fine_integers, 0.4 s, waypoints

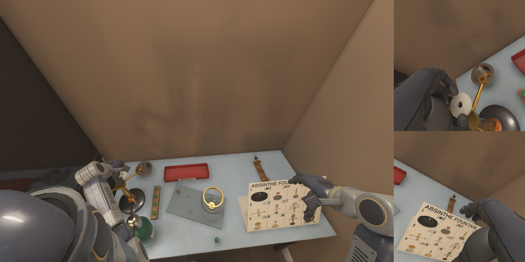R 402 -232 476, 0 0 -100, 98 20 0, 96, tips 15 -12 123, 21 106 124, 4 106 125, -13 107 122, -28 104 102. L 365 501 298, 0 0 -100, -88 -47 0, 21, tips 17 -22 106, 17 -71 108, 6 -45 64, -10 -43 57, -22 -41 52. Base. Head 18 43. Camera 112 26 959, 70 22 -68, 30 -95 0
40230,-23222,47605,-19881,-24318,13,9600,1496,-1204,12306,2111,10568,12423,396,10636,12531,-1253,10672,12161,-2814,10438,10221,36488,50125,29763,-26907,16154,50,2100,1682,-2181,10647,1707,-7103,10780,611,-4459,6424,-1001,-4255,5715,-2190,-4127,5204,0,0,0,3084,7456

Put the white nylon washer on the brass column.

40246,-23192,47608,-19890,-24328,32,9600,1492,-1200,12307,2112,10562,12425,393,10631,12533,-1256,10666,12164,-2815,10434,10224,34554,53004,29248,-27031,15991,53,578,1661,-2470,10518,1719,-6711,10639,613,-4468,6426,-1010,-4276,5710,-2115,-4040,5259,-1,-11,3,3084,7456
